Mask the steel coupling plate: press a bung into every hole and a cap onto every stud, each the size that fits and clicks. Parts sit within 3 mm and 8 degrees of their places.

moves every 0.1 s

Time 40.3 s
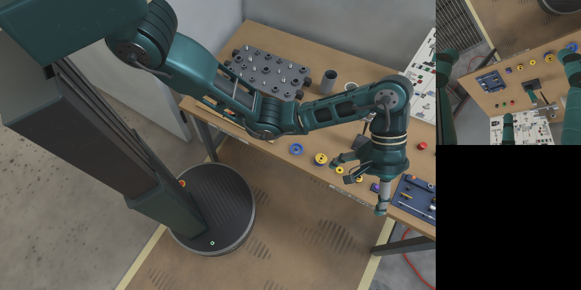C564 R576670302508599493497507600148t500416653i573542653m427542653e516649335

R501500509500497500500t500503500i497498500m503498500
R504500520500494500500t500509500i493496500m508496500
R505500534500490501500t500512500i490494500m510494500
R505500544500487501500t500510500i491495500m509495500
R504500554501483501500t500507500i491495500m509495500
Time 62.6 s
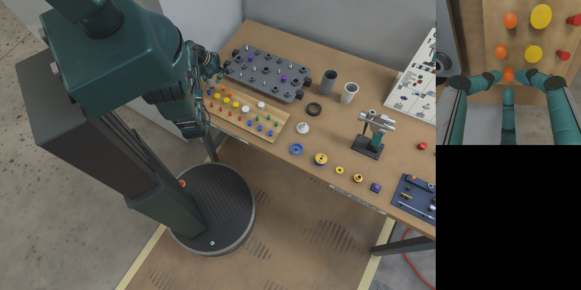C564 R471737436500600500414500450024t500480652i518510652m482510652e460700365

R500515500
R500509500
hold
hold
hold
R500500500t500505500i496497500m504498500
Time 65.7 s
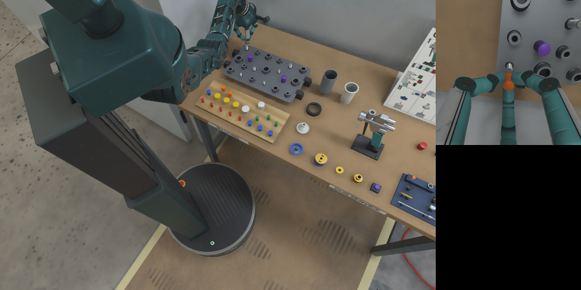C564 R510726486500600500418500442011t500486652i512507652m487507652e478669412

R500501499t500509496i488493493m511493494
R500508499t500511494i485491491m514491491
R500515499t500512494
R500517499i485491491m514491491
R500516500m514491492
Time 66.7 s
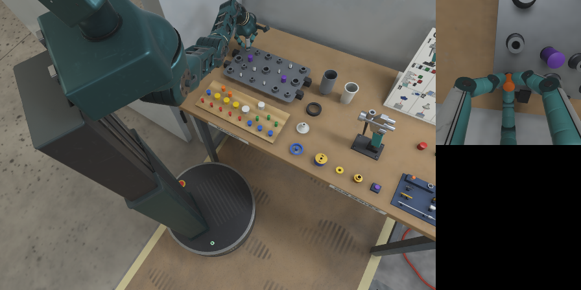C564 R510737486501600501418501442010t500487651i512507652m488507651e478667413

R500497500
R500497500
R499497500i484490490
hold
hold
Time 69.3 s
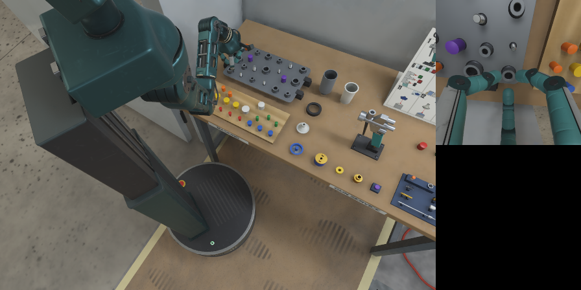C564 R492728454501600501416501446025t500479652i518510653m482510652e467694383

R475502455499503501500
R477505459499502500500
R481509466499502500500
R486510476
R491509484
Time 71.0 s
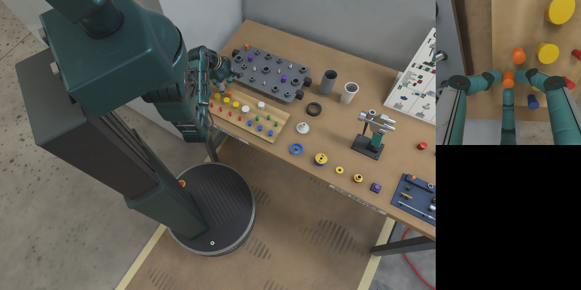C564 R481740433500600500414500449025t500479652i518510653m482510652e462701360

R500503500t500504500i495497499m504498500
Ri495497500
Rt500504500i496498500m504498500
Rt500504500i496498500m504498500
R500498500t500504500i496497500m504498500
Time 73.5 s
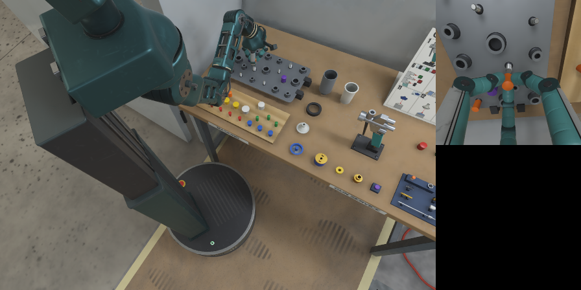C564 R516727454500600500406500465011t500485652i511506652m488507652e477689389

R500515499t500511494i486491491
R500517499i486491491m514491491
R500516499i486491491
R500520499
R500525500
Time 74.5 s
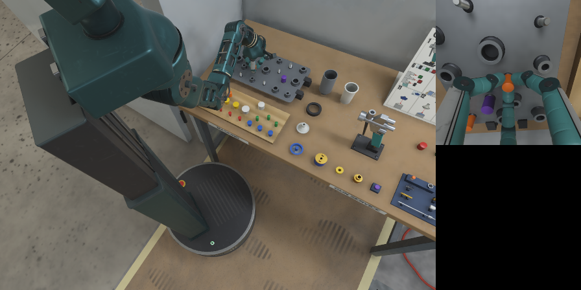C564 R516737454500600500406500465011t500486651i511507651m488507651e476690387

hold
R499496500
hold
Rt500508496i489493493m510494494
R500498500t500503499i496497498m504498498
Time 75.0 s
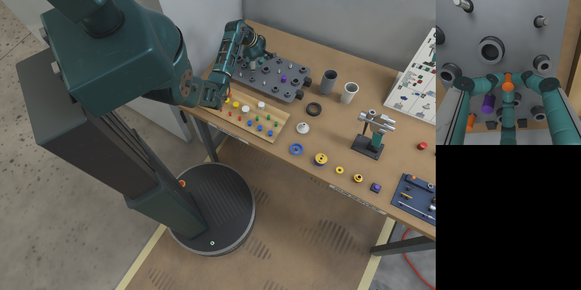C564 R516737454500600500406500465011t500486651i512507652m488507651e476690387

R500500500t500499500i501500500m499500500
Rt500499500m499501500
Rt500498500i501501500m498501500
Rt500498500i502501500m498501500
R500499500t500498500
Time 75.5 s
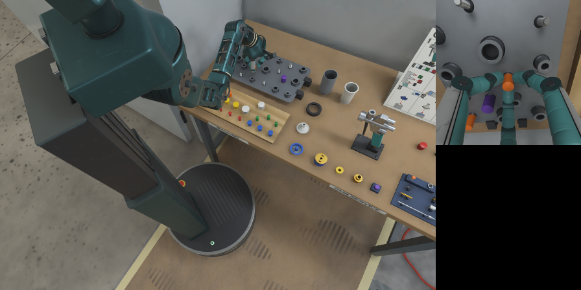C564 R516737454500600500406500465017t500483652i514508652m486508652e476690387

R499492500t500499500
R498484498500499500500t500499500i503501500m498501500
R491480491500494500500t500498500m498501500
R482480482499488500500t500498501m498501501
R472487472499485500500t500498501i502501500m498501501
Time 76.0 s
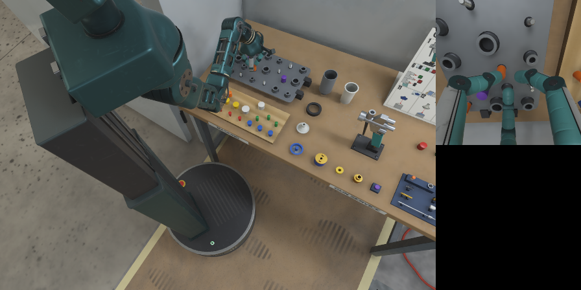C564 R514731452501600501408501460022t500481652i517510652m483510652e474692384

R465494465500484500500
R461499461500484501500
R462501462499485501500
R466505466499486501500
R471509471499486501500
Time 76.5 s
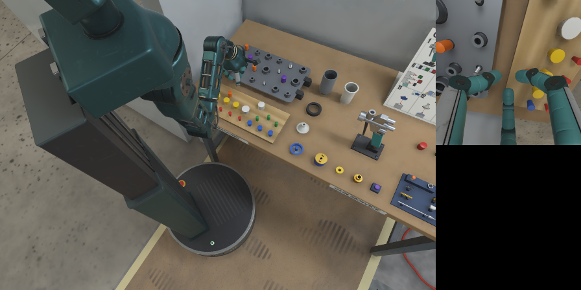C564 R495728431501600501424501434025t500479652i518511652m482510653e465700363

R479510479499487501500
R486509487500488500500
R493505494500493500500
hold
hold
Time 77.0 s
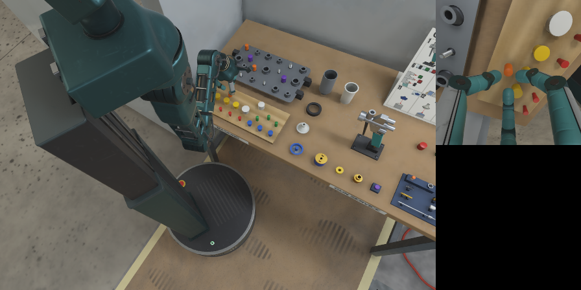C564 R488732425501600500436501423025t500479652i518511652m482510653e462701353

hold
R501510500
R501520500
R500521500
R500516500
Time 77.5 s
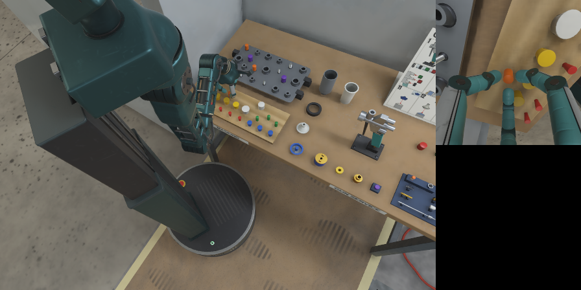C564 R488737425500600500436500423025t500479652i518511652m482510653e462702351

R500509500
hold
hold
R500501500t500503500i498499500m503499500
R500502500t500505500i496498500m504497500
R500502500t500505500m505497500
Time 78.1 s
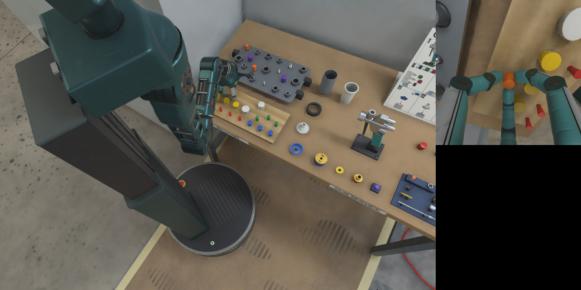C564 R488740425500600500436500423021t500482653i517510652m484509653e461702350

Rt500505500i496498500m505497500
Rt500505500i496498500m505497500
R500499500t500501500i498499500m501499500
R500492500t500503498i496498498m505497497
R501483500t500506496i492495495m509495494
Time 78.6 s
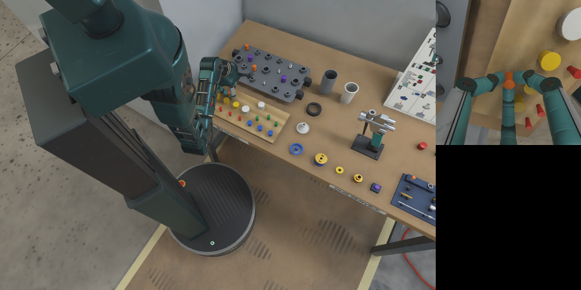C564 R488740425500600500436500423014t500485653i514508653m487507653e462702350

R506473502500503500500t500509495i489494493m512493493
R515469506500507500500i490494494m511494494
R530475512500510500500
R543485517500510500500
R550493520499510500500
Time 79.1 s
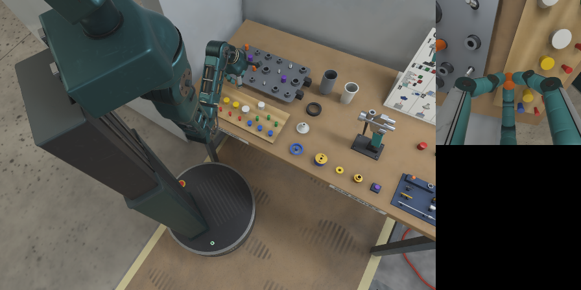C564 R499727430500600500427501432011t500486652i513508652m488507652e466700362

R551497521500509500500
R551499520500509500500
R550500520500510500500
R551500520500510499500
R551500520501509499500
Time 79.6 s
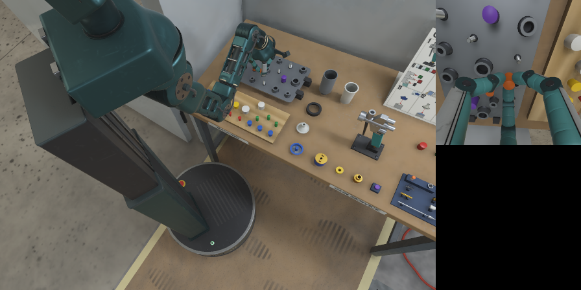C564 R523727440499600499417499444011t500486652i513508652m488507652e480693379

R551499521501509499500
R550499521501509499500
R546500519500509499500
R539500515500508499500
R528500512501507499500
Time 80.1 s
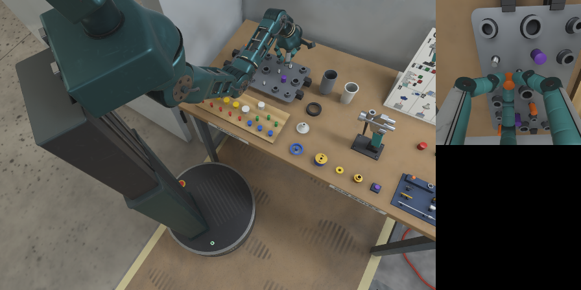C564 R551727451499600499409499459011t500486652i513508652m488507652e496679393

R518500508501507499500
R508500504
hold
R500500500
R500500500500500499500
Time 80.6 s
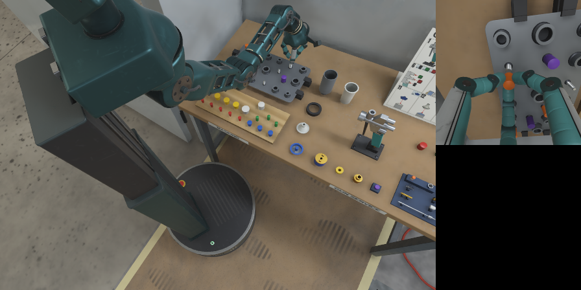C564 R556727454500600500406500465011t500486652i513508652m488507652e499675396

hold
hold
R499508501t500509496i489493494m512493493
R499515501t500511495i486491492m515491491
R499517501t500512494m515491490
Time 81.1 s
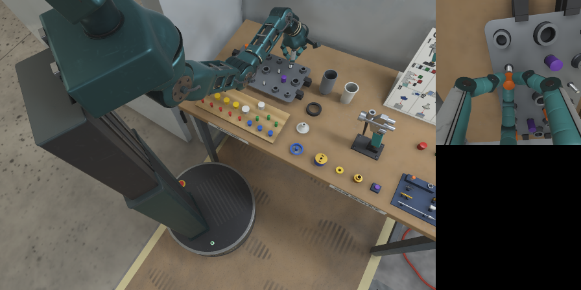C564 R555730454500600500406500465011t500487652i513507652m489507652e498676396

R499515500
R500521500
R500525500
R500518500
R499510499
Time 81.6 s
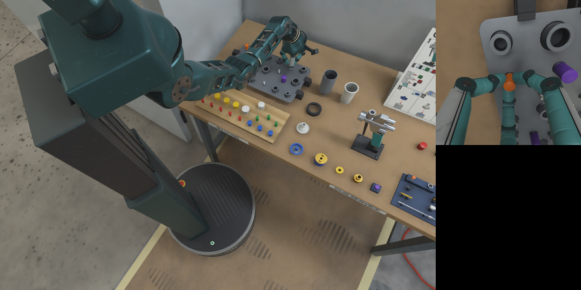C564 R556737454501600500406501465010t500487651i513508652m489506651e499675396

R500503499
R500497500
R499496500i485490491m514492492
hold
hold
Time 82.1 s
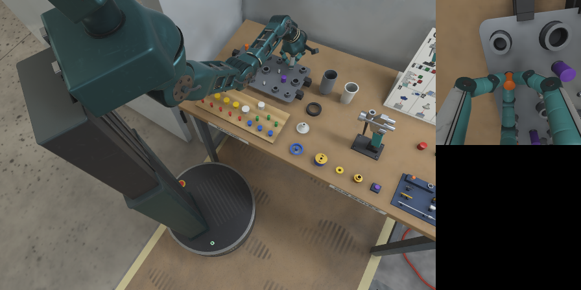C564 R555737454500600500406500465011t500487652i513508652m489506651e498676396

hold
R500499500t500509496i489493494m511493494
R500500500t500503499i496498498m504498498
R500500500t500499500i501500500m499500500
Rt500499500
R500501500t500498500i501501500m499501500
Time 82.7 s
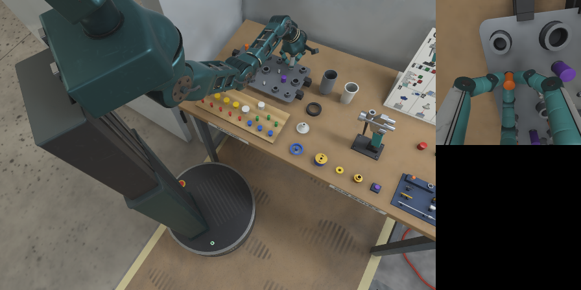C564 R555737454500600500406500465015t500485652i515509652m487507652e498676396

R500500500i501501500m498501500
R500492500t500498499i501501499
R499483498
R494479487500502500500t500499500
R487481474500504500500t500499501i500500501m499501500
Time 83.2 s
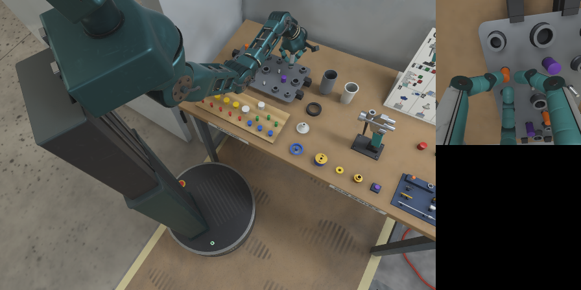C564 R554730451501600500406501467018t500483652i516509651m485508652e497678394

R480488460500505501500t500499501
R476495451500505501500
R474499447499506501500t500499500m499501500
R474501447499506500500
R474501448499506500500
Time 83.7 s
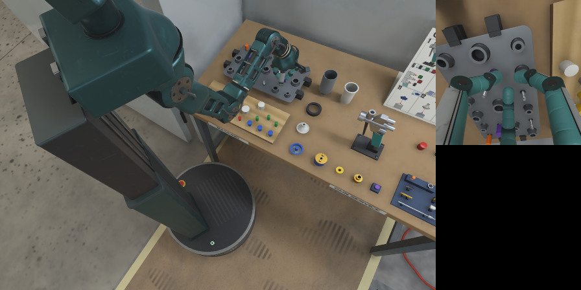C564 R543728428501600501403501475020t500481652i516509653m484509652e485693376

R474501447499506501500
R474501447499505501500
R475502448499505501500
R477505453499505501500
R480508460499505501500
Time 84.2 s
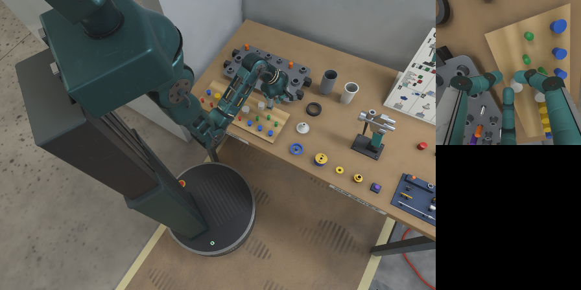C564 R530729399500600501401500486021t500481652i516509652m484509652e471701357

R486510472499505500500
R491509482499504500500
R496505491
R499502497500501500500
hold
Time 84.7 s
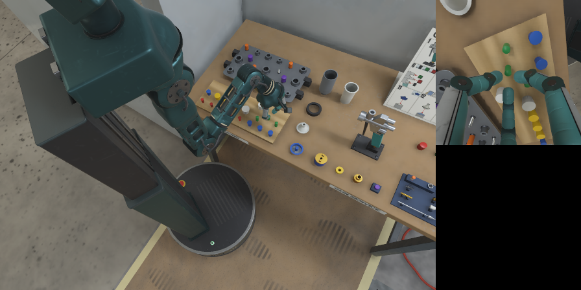C564 R527732392500600500400500490021t500481652i516509653m484509652e464702350

hold
R500510501
R501519501
R500520501
R500515500
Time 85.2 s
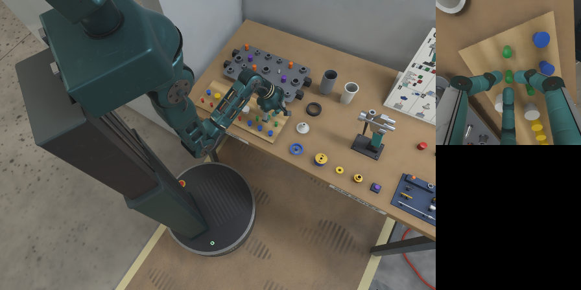C564 R527738392500600500400500491021t500481652i516509653m484509652e463702349

R500509500
hold
R500500500
hold
Rt500502500i498499500m501499500
R500501500t500505500i496497500m503498500
R500502500
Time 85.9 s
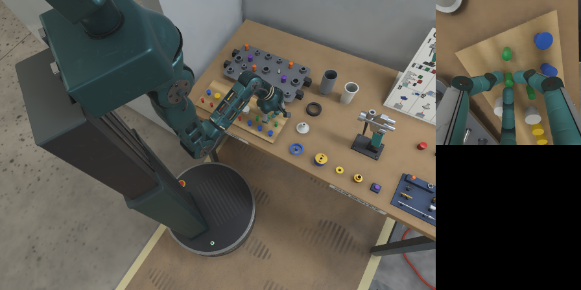C564 R527740392500600500400500490017t500483652i514508653m485509652e462702348

R500502500t500505500i495497500m503498500
Rt500505500i495497500m504498500
Rt500505500
R500499500t500501499i497498498m501499499
R500493500t500504497i493496495m505497496
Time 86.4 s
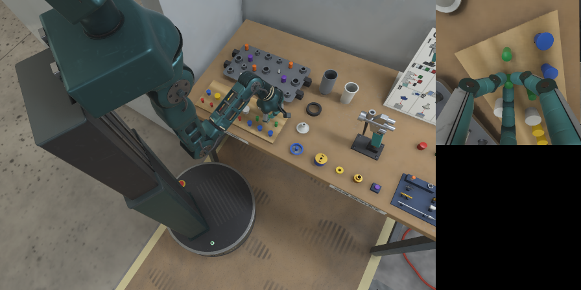C564 R527740392500600500400500490009t500488653i511506654m487507653e462702348

R500484501t500507495i489494493m509495494
R502474506t500509495i489494493m510494494
R504469513t500508496i489494494m510494495
R509475527
R513484541
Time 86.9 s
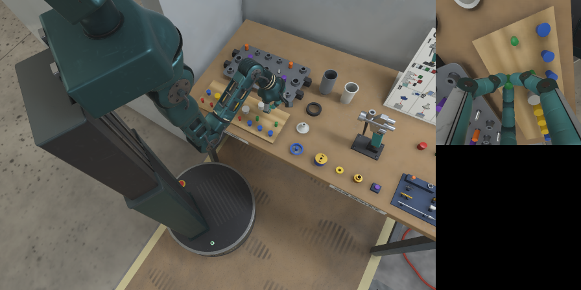C564 R528728398501600500400501490007t500489652i510506652m488507651e469701355

R515493548t500506497i491495495m508495496
R515497550t500505498i492496496m506496497
R515499549
R516499550t500506497i491495495m508495496
R516500549t500508496i490494494m509495495
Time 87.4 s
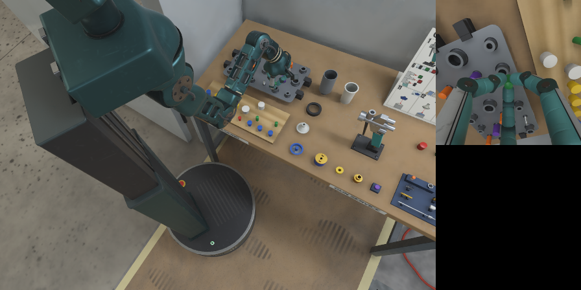C564 R536727424500600500400500490008t500488652i510506652m488507652e481695374

R515500549i489494494
R514500544
R512499538m509494495
R509499528
R505499518
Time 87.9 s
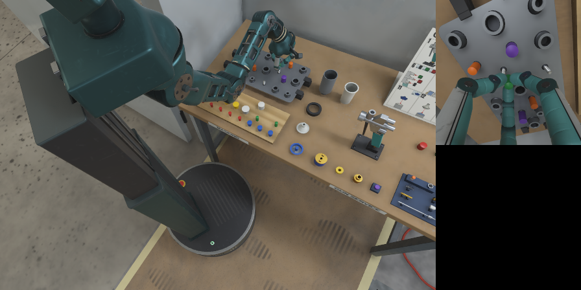C564 R542727446500600499400500490007t500489652i510506652m488507651e489684391

R503500508t500506497i491495495m508495496
Rt500505498i492496496m506496497
R500500500
hold
R500501500t500506497i491495495m507496496
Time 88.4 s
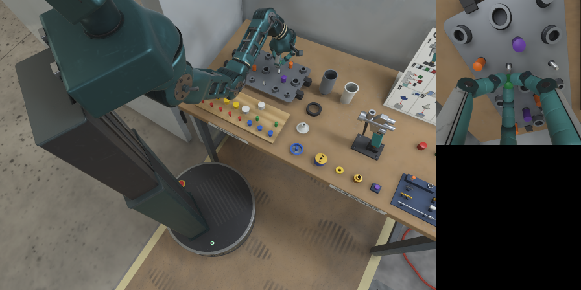C564 R543727448500600500400500490008t500488652i510506652m488507652e490683392

R500507499m508495496
R500514498t500507497i490494495
R500516498
R500515499
R500520500
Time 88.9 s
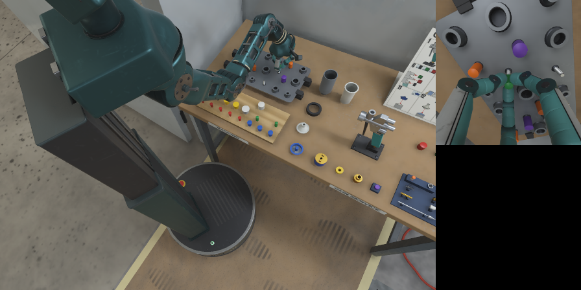C564 R543733447500600500400500490008t500489652i510506653m488507652e489684391

R500524500
R500517500
R499508500t500507496i489493493m509494495
R499501500t500508496i487493492m511494494
R500496500t500509495i486492491m512493493
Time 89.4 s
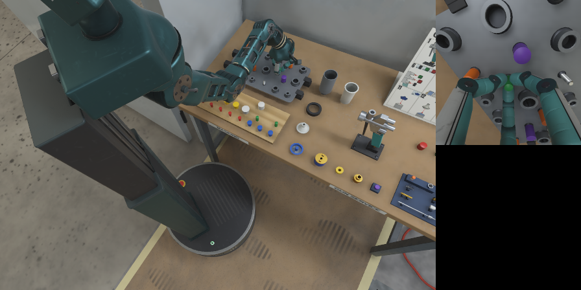C564 R543737447501600501400501491007t500489652i510506652m489507651e489684391

R500495501i486492492
Rt500508496i488493493m510494495
R499496500i487492492m511493494
hold
Rt500507497i489494494m509495495
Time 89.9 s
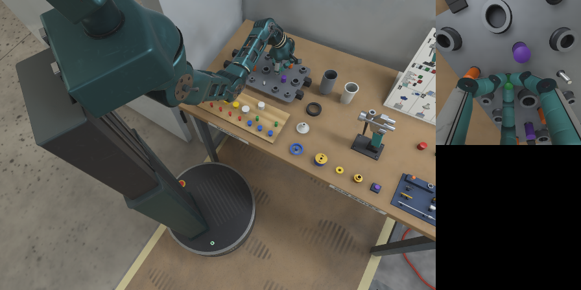C564 R543737447500600500400500490007t500489652i510506652m489507652e489684391

R500498500t500503499i496498498m503498498
R500499500t500499500i501500500m499500500
R500500500i501501500m499501500
Rt500498500i501501500m498501500
Rt500498499i502501499
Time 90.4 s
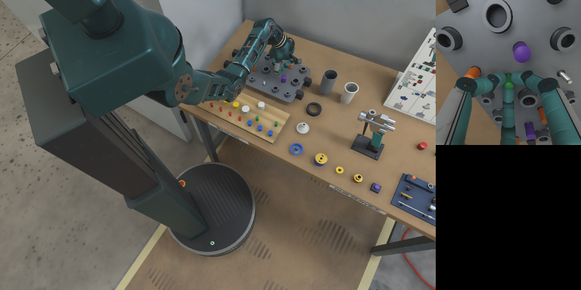C564 R543737448501600500400501490012t500486652i512507653m487508652e489684391

R499499500t500496500i505503499m496502500
R499492500t500496500m497501500
R499485498t500496500i503502500
R495481489500499500500t500498500
R488481477
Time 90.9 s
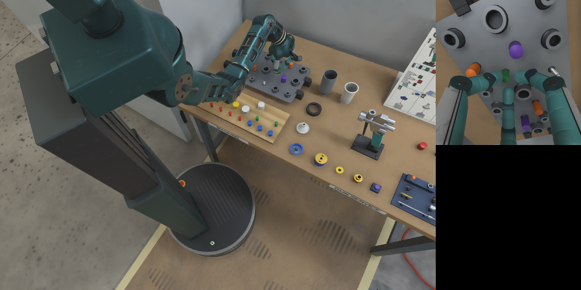C564 R542731446501600500401501490021t500481652i517510652m484509652e489685390

R481488465
R477495457500499501500
R475500452499498501500
R475501452499498500500
R475501452499498500500
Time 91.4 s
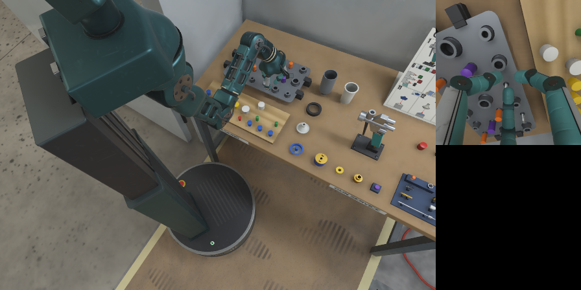C564 R530728422501600501401501487021t500481652i517510652m484509652e478696372

R475501453499498501500
R475501453499497501500
R476502454
R478505458500498501500
R482508464499498500500
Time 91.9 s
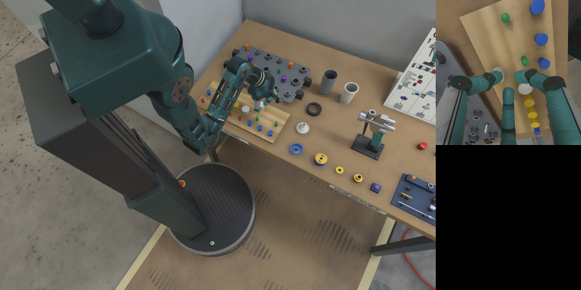C564 R518729398500600501401500483021t500481652i517510652m484509652e464702351

R487509475499498500500
R492508484
R496505493
hold
hold
hold
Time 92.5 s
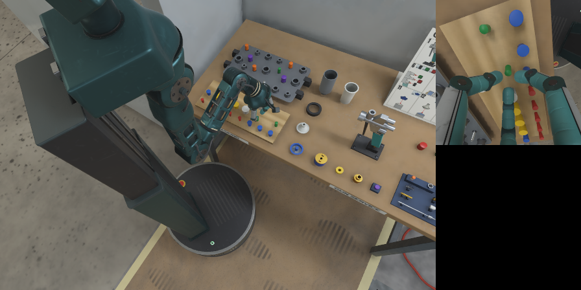C564 R515732392500600500402500482021t500481652i517510652m484509652e458702344

R500510500
R500519501
R500521501
R500516500
R500509500
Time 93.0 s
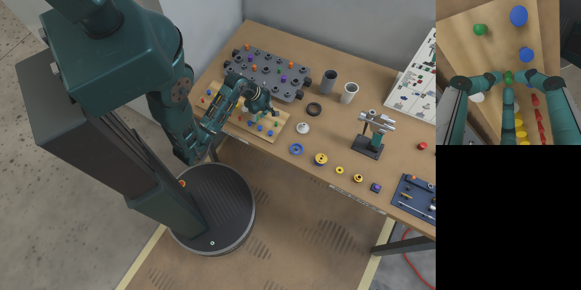C564 R515739392500600500402500482021t500481652i517510652m484509652e456701342

hold
hold
hold
R500501500t500504500i496498500m503498500
R500503500
Rt500504500i496498500m503498500
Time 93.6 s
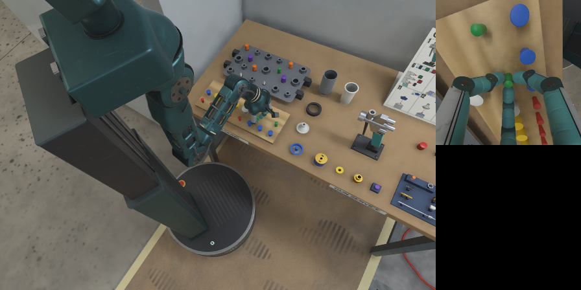C564 R515741392500600500402500482015t500485652i514508652m486508652e456701341

Rt500504500i496498500m503498500
Rt500504500i496498500m503498500
R501498500t500504500i496497500m504498500
R500492500t500501499i498499498m502499499
R500484501t500504498i494496496m506497497
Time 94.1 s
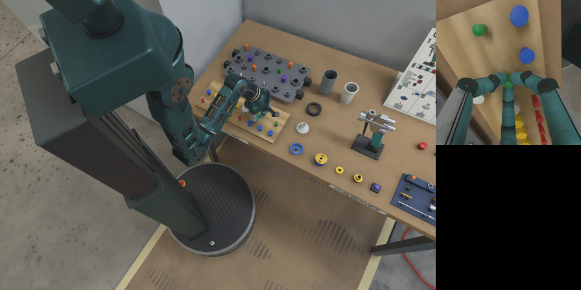C564 R515739392500600500402500482010t500488653i511507653m488507653e456701342

R499475506500499500500t500507496i490494494m510494494
R497470513500498500500t500508496i489494494m510494494
R494475527500497500500
R491483541500496501500
R489492549500495501500
